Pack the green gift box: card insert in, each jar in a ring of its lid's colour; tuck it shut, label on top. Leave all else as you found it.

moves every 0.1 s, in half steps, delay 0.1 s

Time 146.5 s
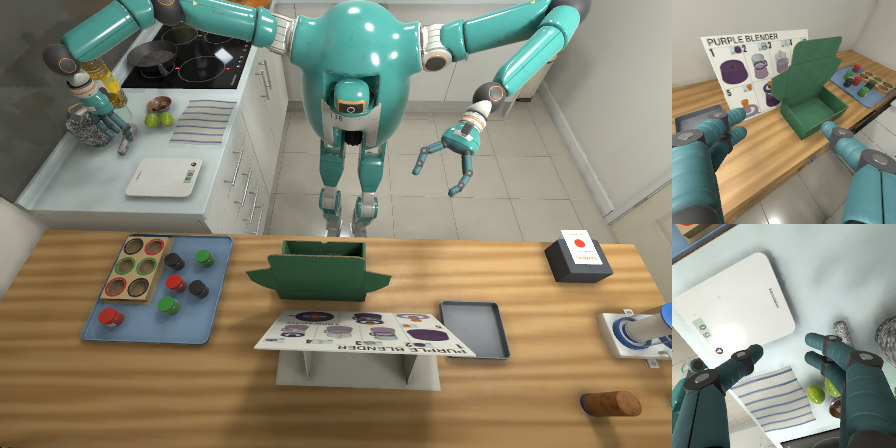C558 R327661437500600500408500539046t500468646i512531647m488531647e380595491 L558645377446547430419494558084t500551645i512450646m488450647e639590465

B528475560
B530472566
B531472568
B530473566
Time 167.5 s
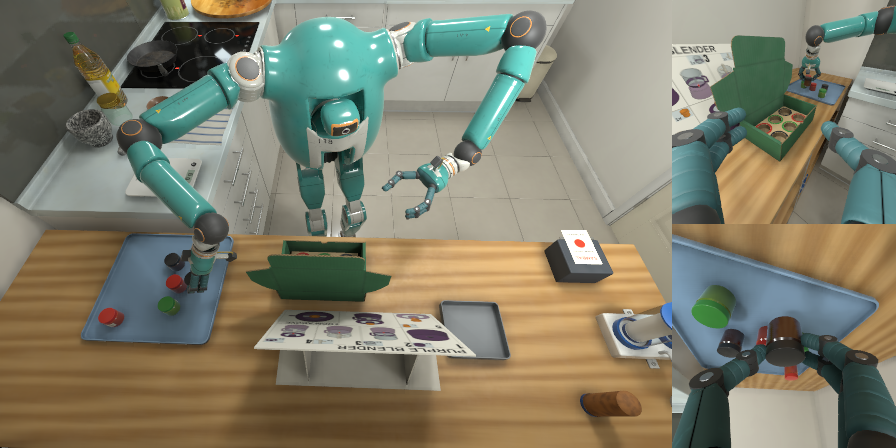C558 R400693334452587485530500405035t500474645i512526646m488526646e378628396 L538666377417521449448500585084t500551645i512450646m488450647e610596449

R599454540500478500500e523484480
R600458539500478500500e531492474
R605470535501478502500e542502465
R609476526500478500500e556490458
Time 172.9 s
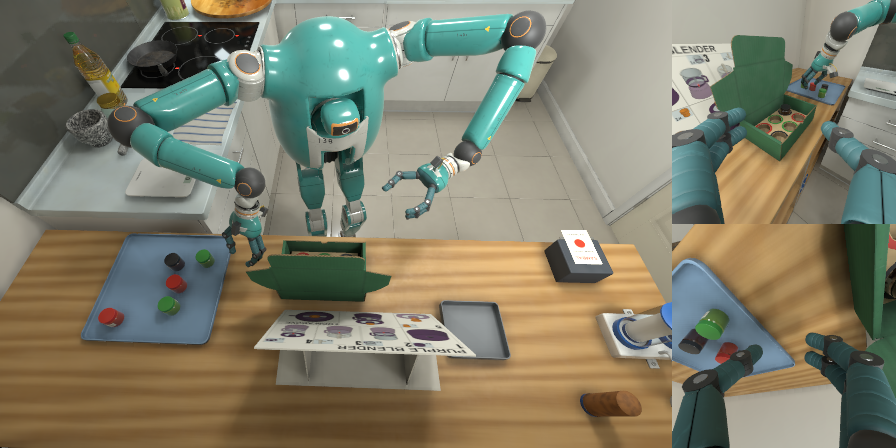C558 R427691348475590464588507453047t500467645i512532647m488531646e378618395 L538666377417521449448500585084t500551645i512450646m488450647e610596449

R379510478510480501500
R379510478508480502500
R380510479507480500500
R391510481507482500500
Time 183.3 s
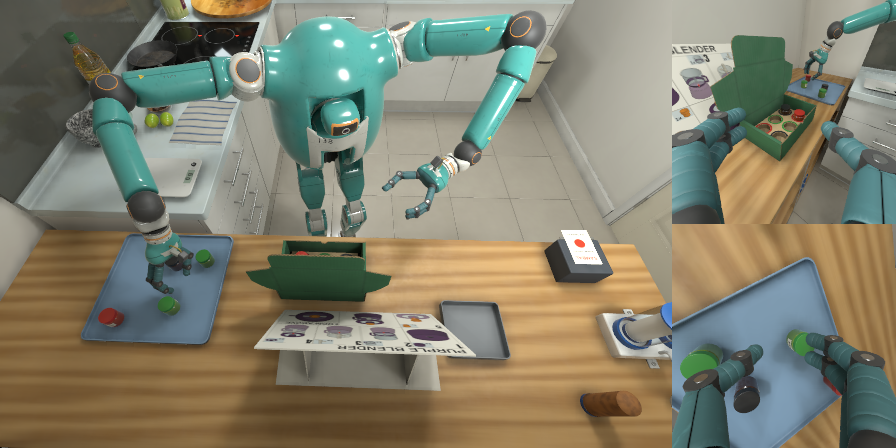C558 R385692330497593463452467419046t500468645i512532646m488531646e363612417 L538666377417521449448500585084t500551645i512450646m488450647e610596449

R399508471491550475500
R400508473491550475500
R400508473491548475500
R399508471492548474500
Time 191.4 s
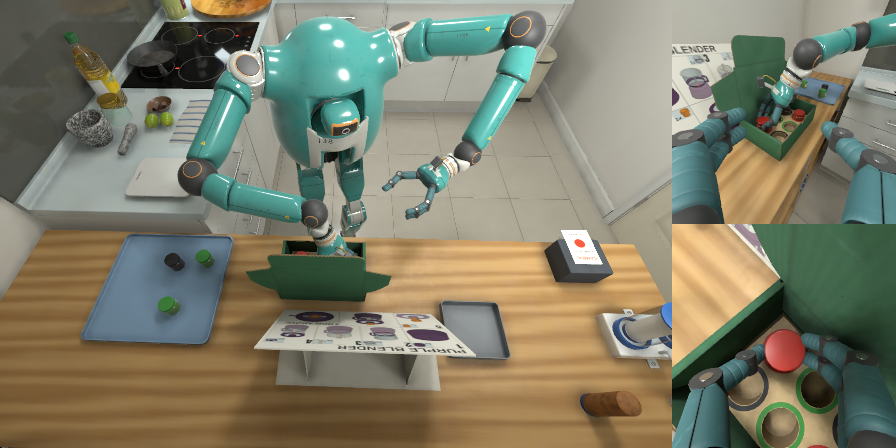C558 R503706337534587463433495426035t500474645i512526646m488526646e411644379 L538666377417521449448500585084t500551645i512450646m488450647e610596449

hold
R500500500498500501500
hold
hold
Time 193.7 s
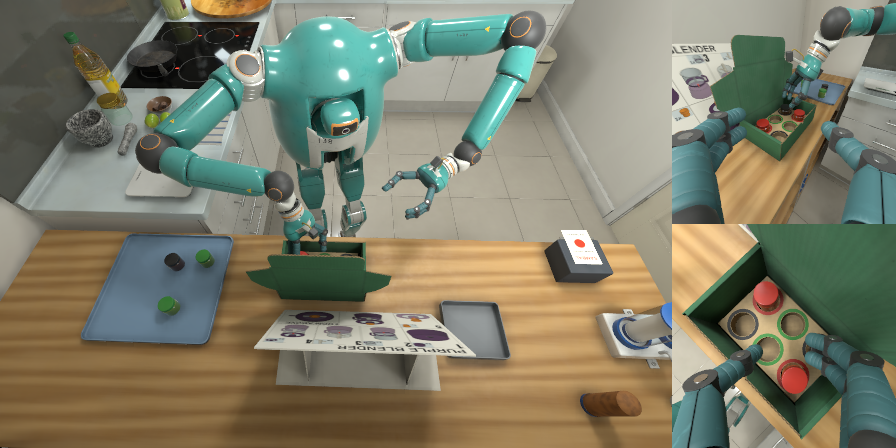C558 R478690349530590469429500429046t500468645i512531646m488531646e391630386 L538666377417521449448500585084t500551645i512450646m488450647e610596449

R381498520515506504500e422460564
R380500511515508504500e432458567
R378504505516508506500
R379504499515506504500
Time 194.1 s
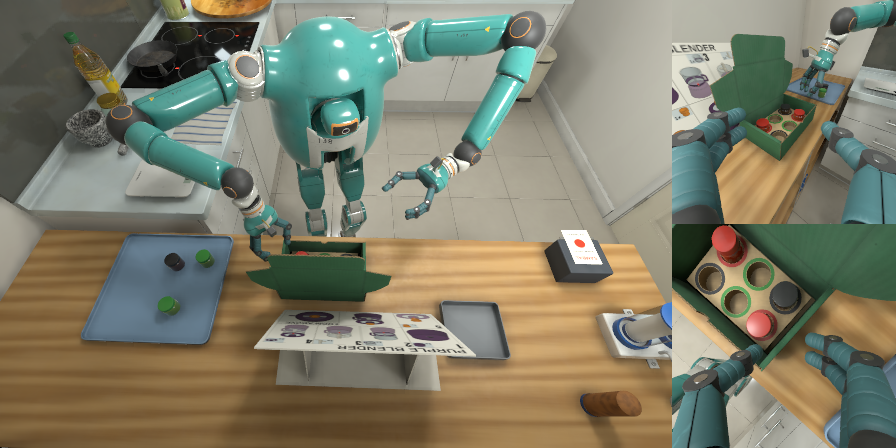C558 R452690353525594478425505434046t500468645i512531646m488531646e374621400 L538666377417521449448500585084t500551645i512450646m488450647e610597449

R379512499515506504500
R378508498515508504500
R379506499516508506500
R379508499516508506500
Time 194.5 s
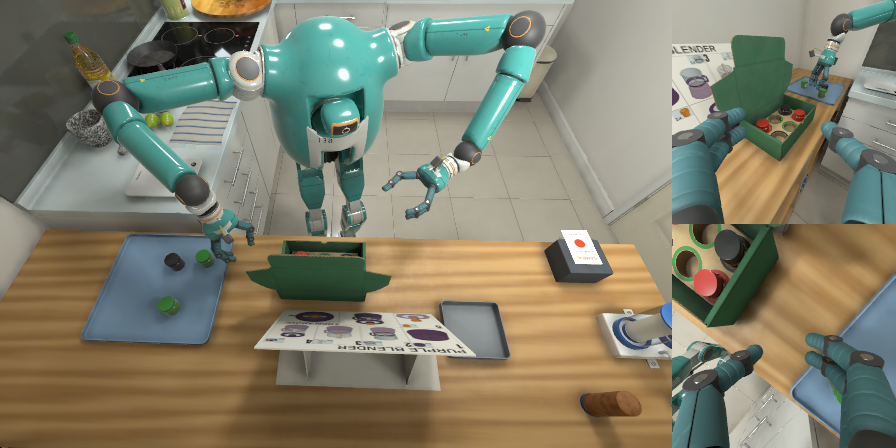C558 R425691353521597488422510439046t500468645i512531646m488531646e365614413 L538666377417521449448500585084t500551645i512450646m488450647e610596449

R378508498513508506500
R379508499513506506500
R379508499516506506500
R381508498515506504500
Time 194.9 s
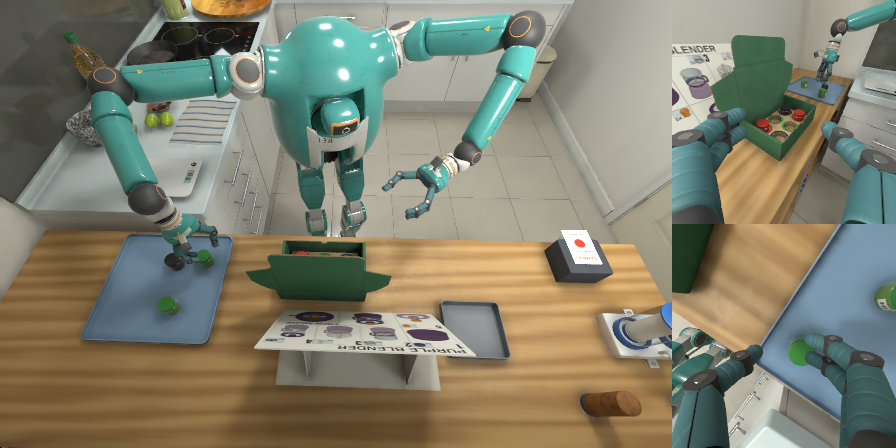C558 R398693354518598498418513444046t500468645i512531646m488531646e362610420 L538666377417521449448500585084t500551645i512450646m488450647e610596449

R391508499513506506500
R403506500511506505500
R428504500508504504500
R450504500505504504500
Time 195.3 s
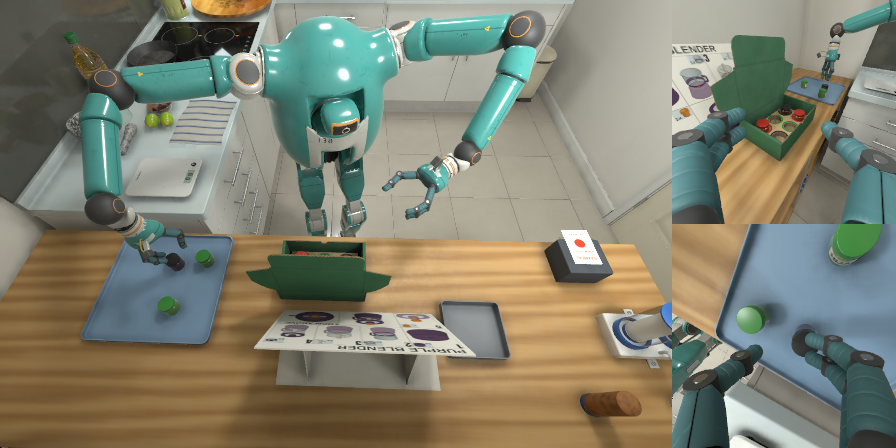C558 R375695354515599506415516449046t500468645i512531646m488531646e361611421 L538666377417521449448500585084t500551645i512450646m488450647e610596449

R476504500504502502500
hold
hold
R500498500
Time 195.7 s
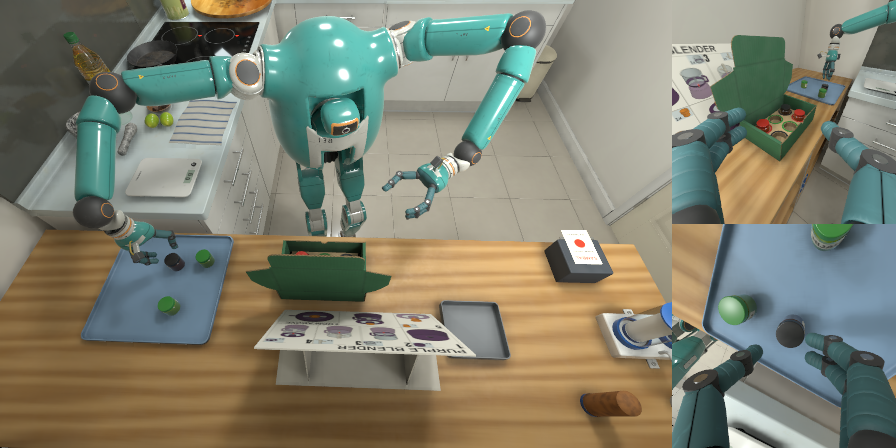C558 R370695354514599508415516451046t500468645i512531646m488531646e361613420 L538666377417521449448500585084t500551645i512450646m488450647e610596449

hold
hold
hold
R499520498t500495500i500505500m500505500
R499538496e506510487
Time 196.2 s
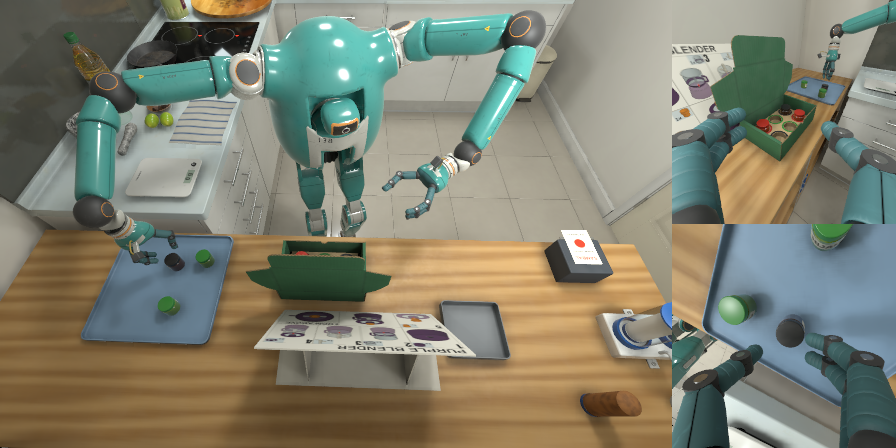C558 R370695354514599508415516451046t500468645i512531646m488531646e361612420 L538666377417521449448500585084t500551645i512450646m488450647e610596449

R501546497498500501500
R502542499
R501538502
R501532502m500501500
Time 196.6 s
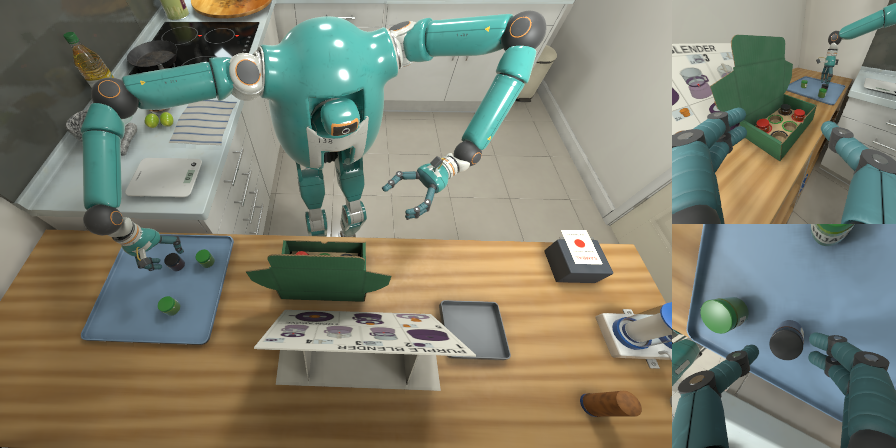C558 R370704353513599507415515450055t500463645i512536646m488536646e362615417 L538666377417521449448500585084t500551645i512450646m488450647e610596449

R501520502
R500508500
hold
hold
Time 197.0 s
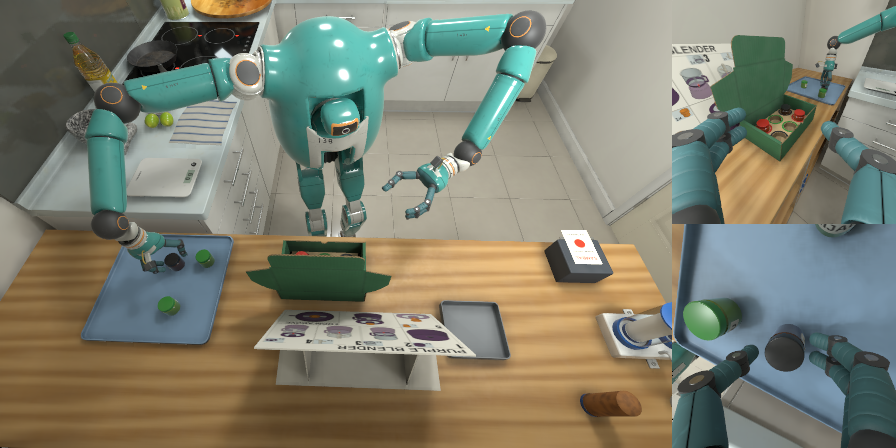C558 R371709353513599507415515450056t500463645i512536646m488536646e362617416 L538666377417521449448500585084t500551645i512450646m488450647e610596449

Rt500504500i500496500m500496500
Rt500512500i500488500m500488500
Rm500488500
Rt500511500i500489500m500488500
Rt500502499i500499499m500498499
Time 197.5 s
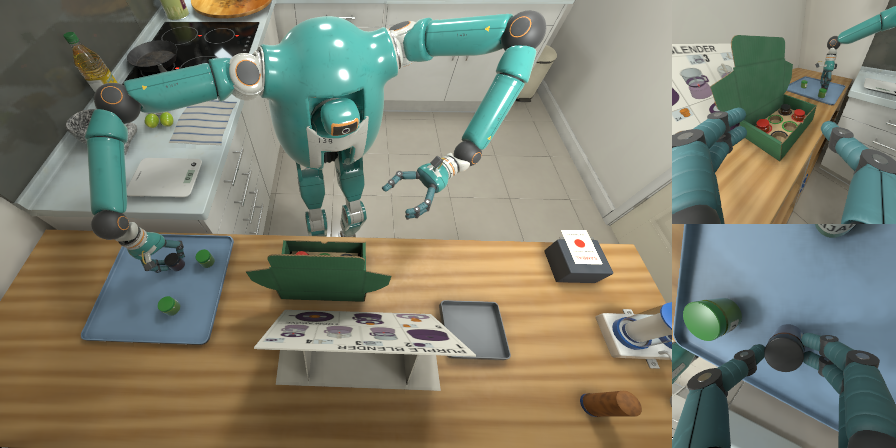C558 R371708353513599507414515450038t500472645i512526647m488527647e362617416 L538666377417521449448500585084t500551645i512450646m488450647e610596449

Rt500508497i500496498m500495498
Rt500514495i500492497m500491497
Rm500489497
R500496500t500514496i500490498m500487497
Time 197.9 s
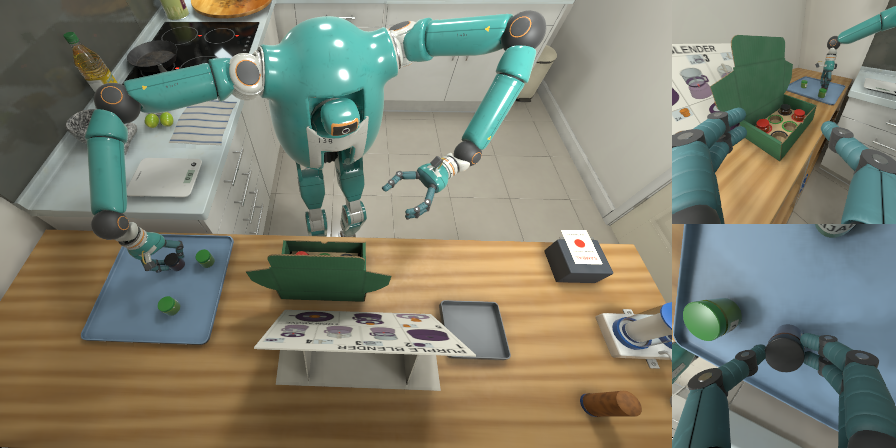C558 R371708353513599507414515450036t500474645i512526646m488527646e362617416 L538666377417521449448500585084t500551645i512450646m488450647e610596449

R500476500
R503452501i500490498
R516428502502500499500
R535416505
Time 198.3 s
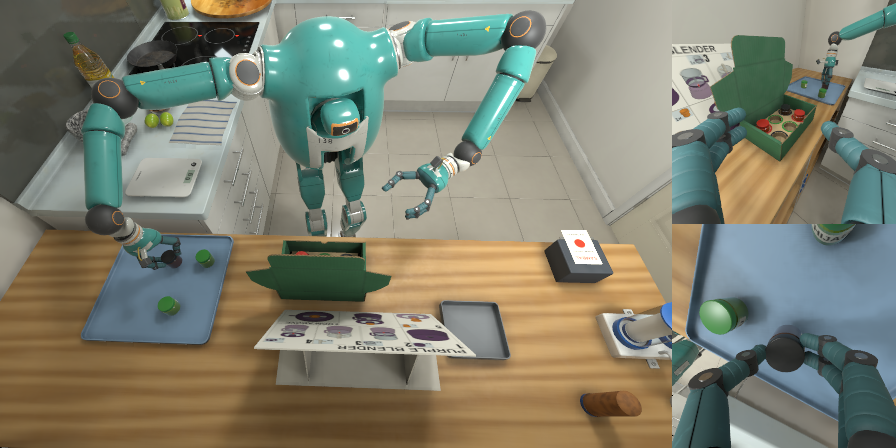C558 R371702353513599507414515451035t500474645i512525646m488527647e362615418 L538666377417521449448500585084t500551645i512450646m488450647e610596449

R569428509
R598448514
R612460516
R613462518500502500500
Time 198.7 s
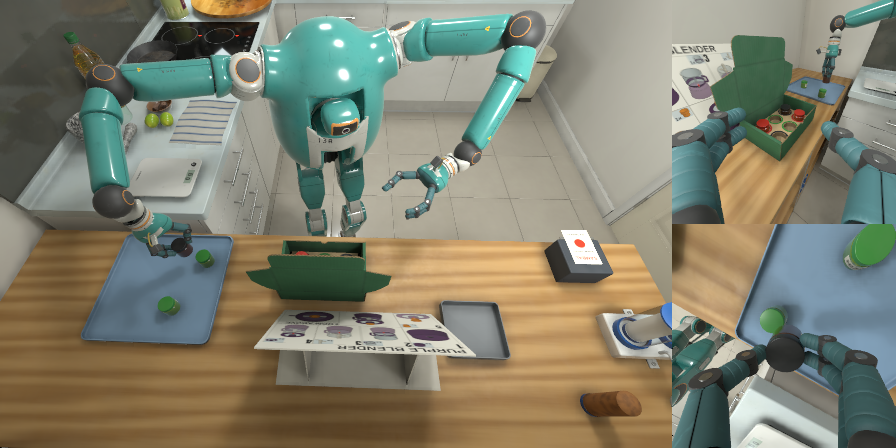C558 R388687356513599508415516450035t500474645i512525646m488527647e362609421 L538666377417521449448500585084t500551645i512450646m488450647e610596449

R615462517
R612462516
R614462515
R614462515502502499500e525508454
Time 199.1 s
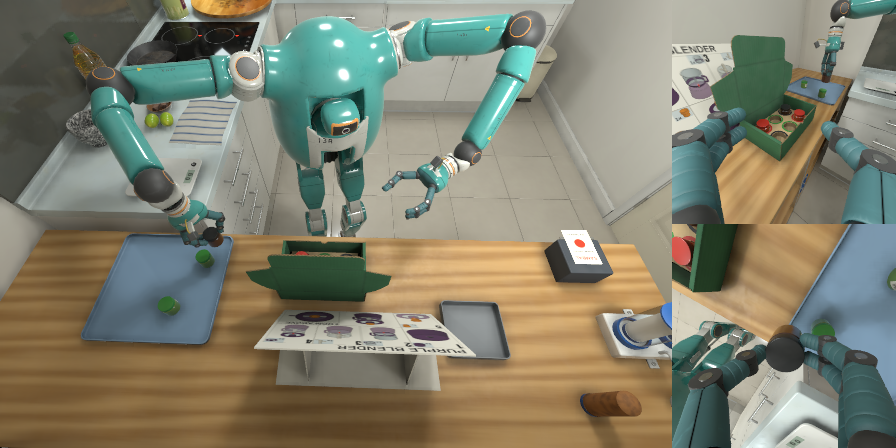C558 R413679359513599508414515451035t500474645i512525646m488527647e363608418 L538666377417521449448500585084t500551645i512450646m488450647e610596449

R616470511e533510444
R618480507
R618494500500502500500
R620506492
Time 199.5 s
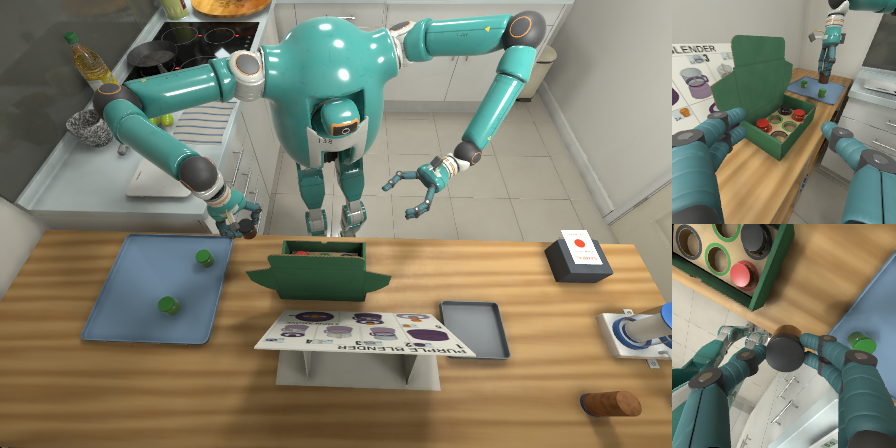C558 R438673362513599508414516452035t500474645i512525646m488527647e370611406 L538666377417521449448500585084t500551645i512450646m488450647e610596449

R619518488
R617526484
R613530482499502498500
R615530481e592526443
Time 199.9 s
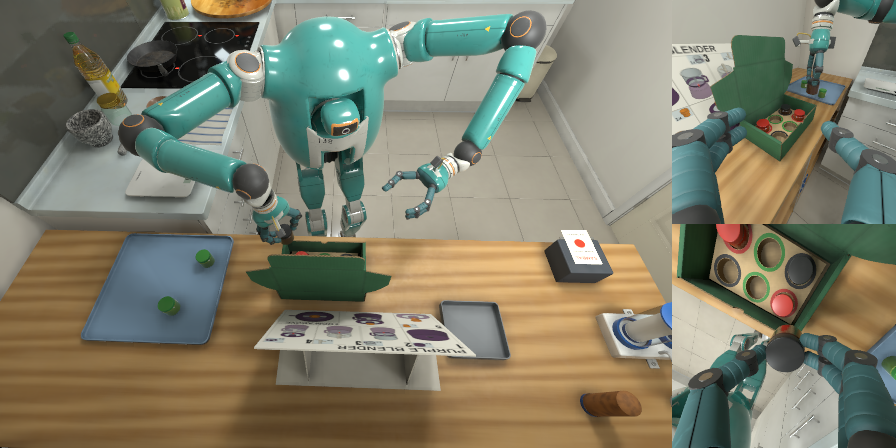C558 R464678359513599508413515453035t500474645i512525646m488527647e386619389 L538666377417521449448500585084t500551645i512450646m488450647e610596449

R616530483e599522450
R614528484e602522458
R605526485
R591524485499502498500
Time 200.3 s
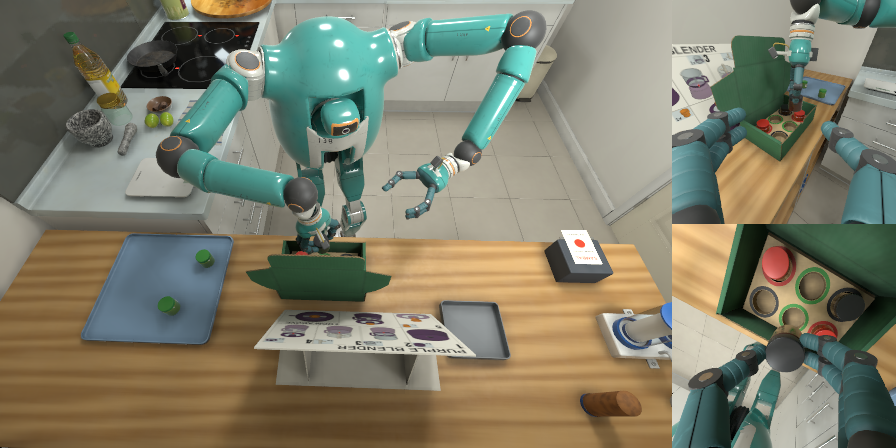C558 R489684355514599508413516453035t500474645i512525646m488527647e408625377 L538666377417521449448500585084t500551645i512450646m488450647e610596449

R567516489
R546510493
R522506497
R506502498
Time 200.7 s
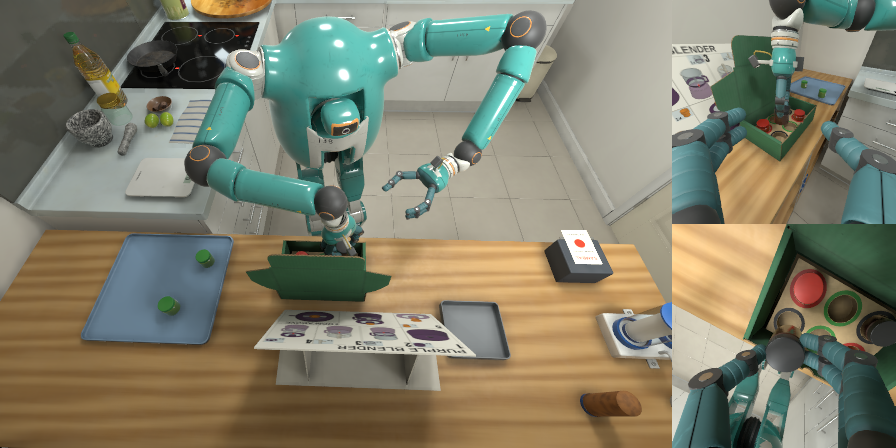C558 R503688353514599508413516454035t500474645i512525646m488527647e423628374 L538666377417521449448500585084t500551645i512450646m488450647e610596449

R500500500
hold
hold
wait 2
R504518499
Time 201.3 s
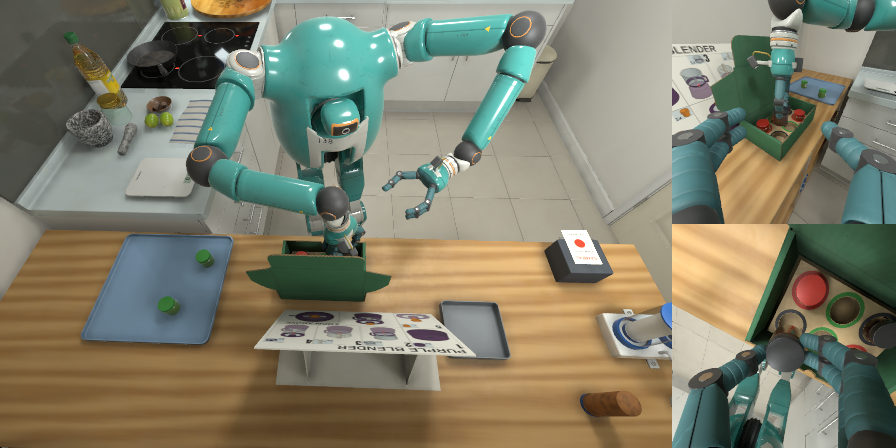C558 R503688353514599507413516454035t500474645i512525646m488527647e424629374 L538666377417521449448500585084t500551645i512450646m488450647e610596449

R507536500
R506548501
R503548498
R500546500
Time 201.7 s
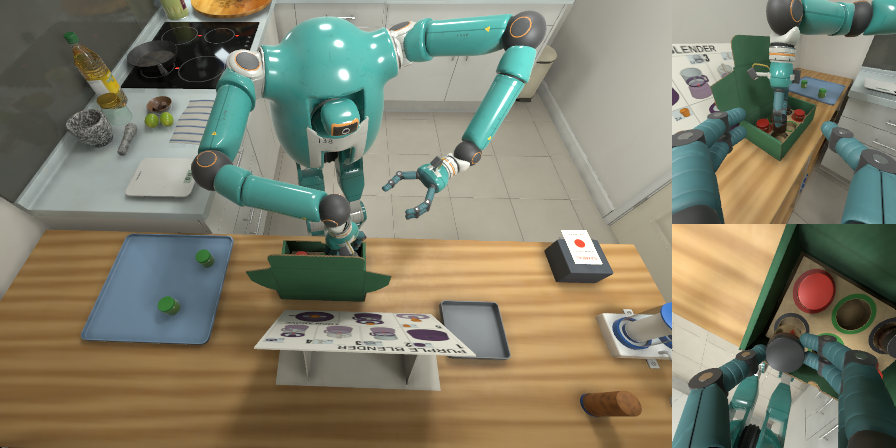C558 R504696353514599508413516454035t500474645i512525646m488527647e425632374 L539666377417521449448500585084t500551645i512450646m488450647e610596449

R500538500
R500530500
R500528500
R500526500e503506501
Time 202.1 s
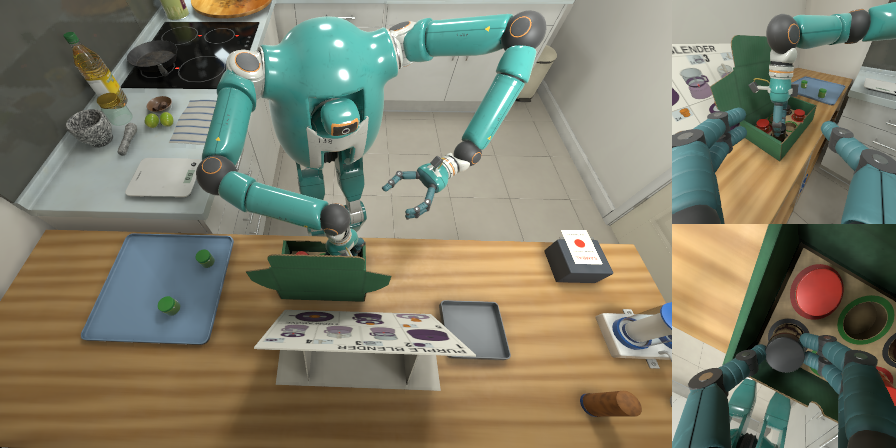C558 R504704353514599507413516454035t500474645i512525646m488527647e426637374 L538666377417521449448500585084t500551645i512450646m488450647e610596449

R498524501
R500512500
hold
R500500500
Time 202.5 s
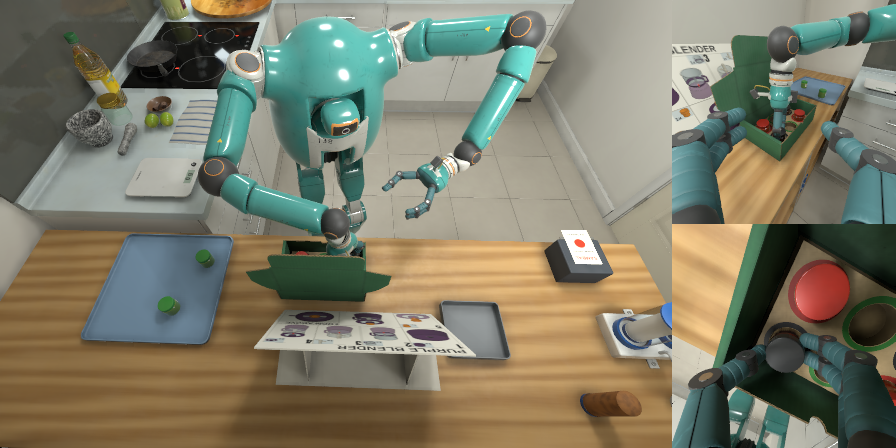C558 R504708353514599507413516454035t500474645i512525646m488527647e426639375 L538666377417521449448500585084t500551645i512450646m488450647e610596449

hold
Rt500510498i500492498m500490497
Rt500503499i500497499m500496499
Rt500499500i500501500m500501500
Rt500498500i500503500m500502500
